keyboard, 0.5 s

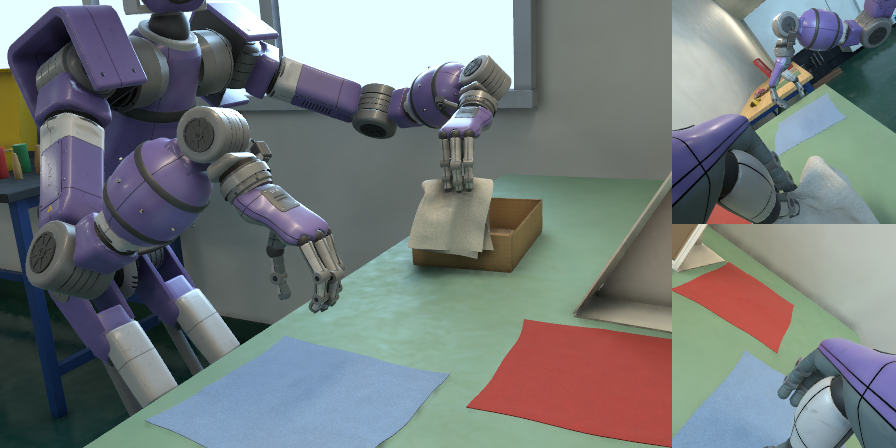R -62 315 840, 0 100 0, 83 -1 -56, 50, tips 15 14 124, 21 79 125, 4 80 125, -13 80 122. L 172 273 1182, -14 95 -28, 42 31 85, 0, tips 15 -38 125, 21 -51 126, 3 -50 125, -13 -47 122. Base. Camera 1228, -2 27 96, 100 8 0

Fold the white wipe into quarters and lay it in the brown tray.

R> x1 L> d17 f16 w35 k4 j2
